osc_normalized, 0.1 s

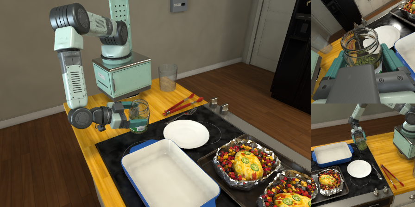R 403 -168 153, 16 95 -26, 93 -23 -28, 84. Camera 990 -536 611, -68 52 -52, 62 78 -2

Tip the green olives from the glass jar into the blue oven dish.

[0.050, -0.004, 0.016, 0.006, 0.086, -0.073, -0.56]
